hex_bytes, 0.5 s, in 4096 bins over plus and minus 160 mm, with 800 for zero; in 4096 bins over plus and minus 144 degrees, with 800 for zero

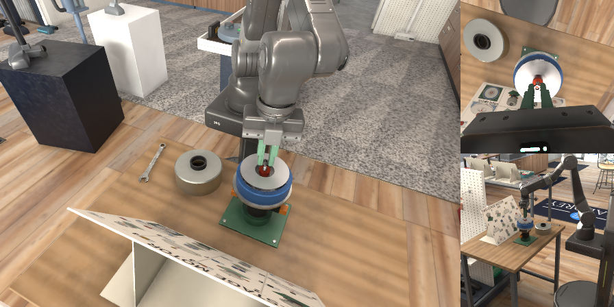R 92 399 404, 1 100 0, 100 -1 -8, 12. Base. Camera 614, 3 69 72, 100 -4 0

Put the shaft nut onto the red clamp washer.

7FB80B84A8077FF7F9FF6800800800
